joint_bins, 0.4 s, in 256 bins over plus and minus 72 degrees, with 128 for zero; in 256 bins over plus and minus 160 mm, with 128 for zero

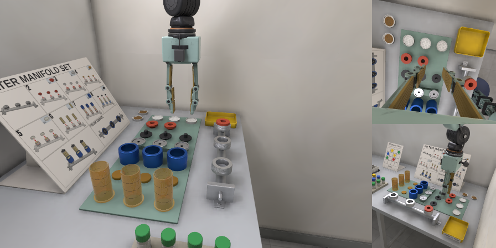R joints 35 46 96 0 39 55, 701 -469 109, -2 1 -100, -100 -1 2, 60. Torso joints 147. Camera 582 267 389, 13 -90 -43, -99 -15 2

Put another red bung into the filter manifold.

126 136 117 128 131 130 87 128
